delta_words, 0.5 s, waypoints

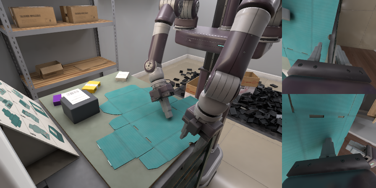R 121 419 530, 30 72 -63, 71 -60 -36, 0. L 164 395 365, -12 98 16, 60 20 -78, 46. Base. Camera 449, 0 51 86, 100 -1 0

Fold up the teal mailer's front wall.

R right 13 down 6 near 11 tipaway 0 L down 1 near 2 tipaway 0 B500500500
